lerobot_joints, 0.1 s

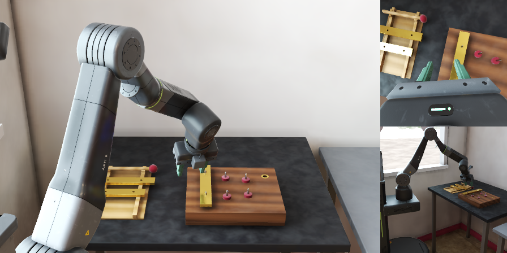R joints 15 38 81 31 43 -64, 626 -134 913, 43 24 -87, 49 -87 0, 54. Torso joints 408. Camera -633 -439 1644, 88 21 -42, 23 -97 -1
{"j1.pos": 15.5, "j2.pos": 38.4, "j3.pos": 80.9, "j4.pos": 30.9, "j5.pos": 42.8, "j6.pos": -64.3, "grip.pos": 49, "t1.pos": 408.2}

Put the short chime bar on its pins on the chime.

{"j1.pos": 13.5, "j2.pos": 38.7, "j3.pos": 79.3, "j4.pos": 33.1, "j5.pos": 49.8, "j6.pos": -76.3, "grip.pos": 49, "t1.pos": 408.1}
